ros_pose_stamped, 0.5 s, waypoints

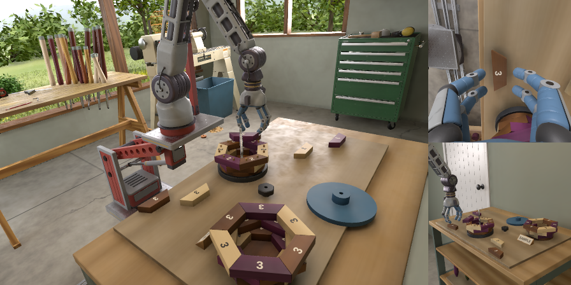R 659 61 71, -1 0 -100, 99 11 -1, 47, tips 18 -32 146, 18 32 146, -18 32 147, -18 -32 147. Base. Camera 1175 -736 472, -61 67 -43, 76 64 -8
pose: {position: {x: 0.6586, y: 0.0611, z: 0.0712}, orientation: {x: -0.668, y: -0.744, z: 0.006, w: 0.003}}
gripper: {position: 0.0474}
thumb: {thumb_x: 0.0181, thumb_y: -0.0317, thumb_z: 0.1462}
index: {index_x: 0.0184, index_y: 0.0317, index_z: 0.1463}
middle: {middle_x: -0.0184, middle_y: 0.0315, middle_z: 0.1465}
ring: {ring_x: -0.0184, ring_y: -0.0319, ring_z: 0.1466}
base: {forward: 0.0000, left: 0.0000, turn_left: 0.000}

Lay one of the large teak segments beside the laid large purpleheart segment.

pose: {position: {x: 0.6574, y: 0.0641, z: 0.0622}, orientation: {x: -0.667, y: -0.745, z: 0.003, w: 0.002}}
gripper: {position: 0.0469}
thumb: {thumb_x: 0.0181, thumb_y: -0.0318, thumb_z: 0.1462}
index: {index_x: 0.0184, index_y: 0.0318, index_z: 0.1462}
middle: {middle_x: -0.0184, middle_y: 0.0308, middle_z: 0.1464}
ring: {ring_x: -0.0184, ring_y: -0.0313, ring_z: 0.1465}
base: {forward: 0.0000, left: 0.0006, turn_left: 0.000}
